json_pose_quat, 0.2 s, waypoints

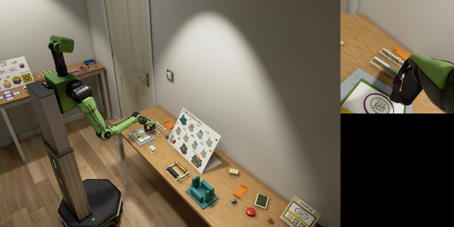R 550 -216 37, 5 -2 -100, 99 -13 5, 10, tips 18 29 107, 18 64 109, 7 43 69, -10 41 61. Base. Camera -531 -1608 1390, 57 60 -56, 72 -69 -2
{"arm": {"position": [0.550, -0.216, 0.037], "rotation": [0.023, 0.752, 0.658, 0.012], "gripper": 0.010, "thumb": [0.018, 0.029, 0.107], "index": [0.018, 0.064, 0.109], "middle": [0.007, 0.043, 0.069], "ring": [-0.010, 0.041, 0.061]}, "base": [0.000, 0.000, 0.000]}

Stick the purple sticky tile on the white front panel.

{"arm": {"position": [0.501, -0.224, 0.027], "rotation": [0.014, 0.749, 0.662, 0.009], "gripper": 0.008, "thumb": [0.017, 0.029, 0.105], "index": [0.019, 0.060, 0.107], "ring": [-0.010, 0.041, 0.062]}, "base": [0.000, 0.000, 0.001]}
